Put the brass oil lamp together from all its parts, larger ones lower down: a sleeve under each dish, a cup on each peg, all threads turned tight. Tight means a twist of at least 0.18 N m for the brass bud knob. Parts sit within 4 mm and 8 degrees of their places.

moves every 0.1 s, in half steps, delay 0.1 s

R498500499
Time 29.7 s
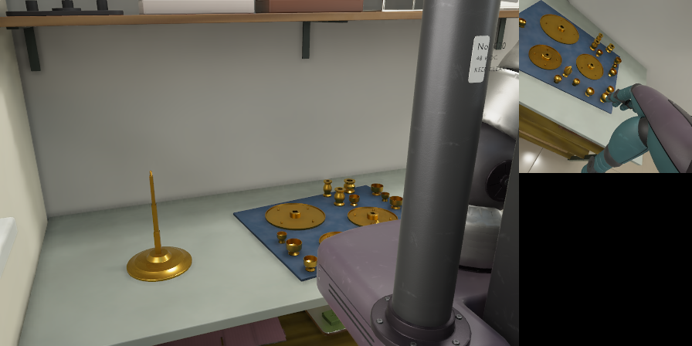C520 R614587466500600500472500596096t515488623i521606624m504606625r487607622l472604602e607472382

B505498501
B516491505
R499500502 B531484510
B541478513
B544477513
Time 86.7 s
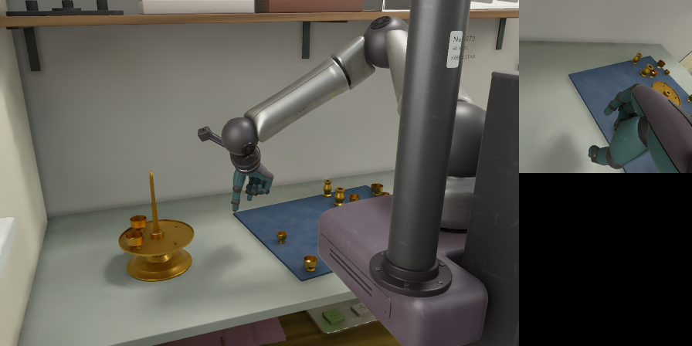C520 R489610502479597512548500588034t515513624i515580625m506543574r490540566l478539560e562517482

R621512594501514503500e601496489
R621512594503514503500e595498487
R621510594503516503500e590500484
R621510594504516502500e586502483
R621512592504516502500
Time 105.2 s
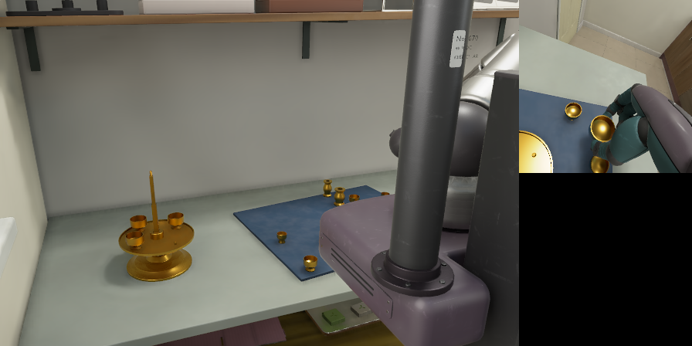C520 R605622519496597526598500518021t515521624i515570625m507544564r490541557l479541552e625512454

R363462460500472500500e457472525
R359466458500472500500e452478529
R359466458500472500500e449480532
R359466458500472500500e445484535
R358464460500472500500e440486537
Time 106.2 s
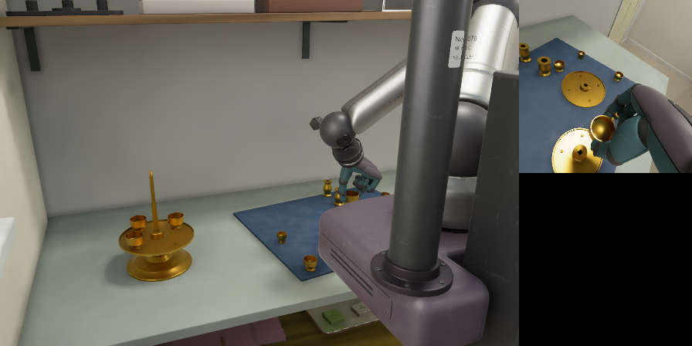C520 R551608505486597522585500552021t515521624i515570625m507545563r490542556l478542551e605504466

R356480459500472500500e407510544
R356486459500472500500e402514545
R356492459500472500500e397518542
R357498458500472500500e393526541
R356502459500470500500
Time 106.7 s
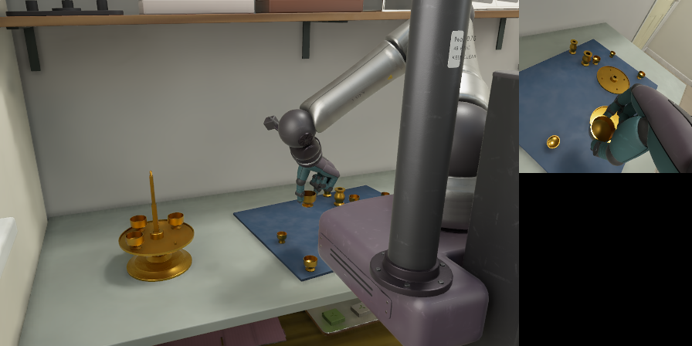C520 R523606497483597519574500567021t515521624i515570625m507545563r490542556l478542551e587506474

R356506459499470502500
R358508460499470502500
R359510458499472502500e386534516
R359512458500472500500e386538512
R357512458500472500500e387540505
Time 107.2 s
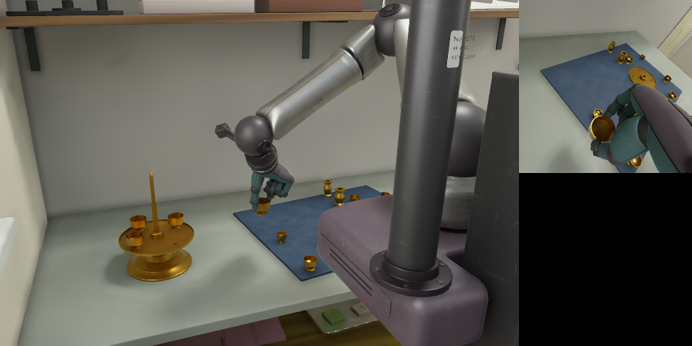C520 R498607491480597516561500579021t515521624i515570625m507545563r490542556l478542551e565511480

R356512459500472500500e387538499
R358510460502472501500e390536492
R358512460501472503500
R360514461501472503500
R364518461499472502500
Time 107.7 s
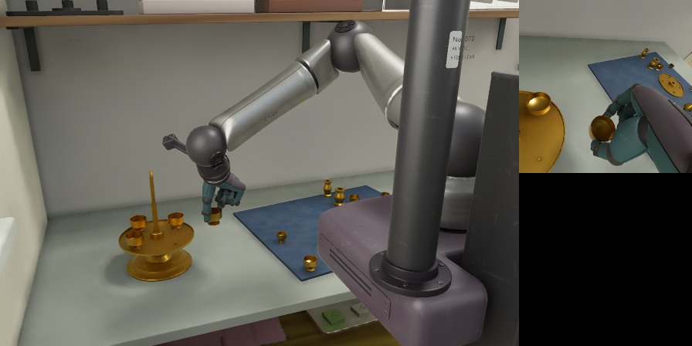C520 R467610482477597512544500590021t515521624i515570625m507545563r490542556l478542551e543518480

R387528468500476500500
R415538474500482500500
R452534486
hold
hold
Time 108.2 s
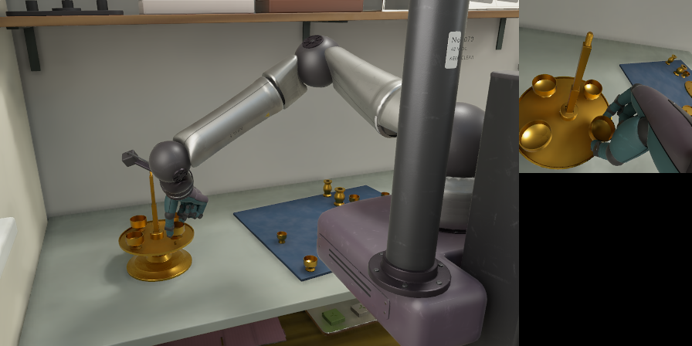C520 R449616477476597508532500595021t515521624i515570625m507545563r490542556l478542551e527525475

hold
R501498498
hold
R501500498
R503506499e502514505
R503514499e498518504
R503518499
